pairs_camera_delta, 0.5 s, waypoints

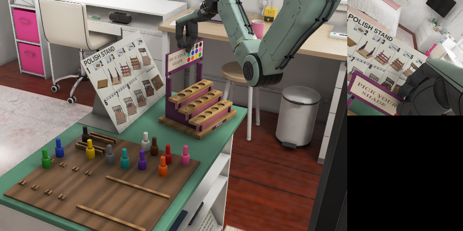R 46 -258 1549, -7 87 50, -74 -38 55, 1, tips 19 45 149, 31 64 150, 9 66 150, -14 52 67. Base. Camera 803, 2 -88 -48

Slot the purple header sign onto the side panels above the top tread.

position x=+0 y=+4 z=+3 rotation rx=+0.4 ry=+0.4 rz=+0.4 grip=-1 thumb thumb_x=+3 thumb_y=+13 thumb_z=-4 index index_x=-2 index_y=-7 index_z=-3 middle middle_x=-1 middle_y=-6 middle_z=-3 ring ring_x=+0 ring_y=+0 ring_z=+0 | base forward=+0 left=+0 turn_left=+0.0
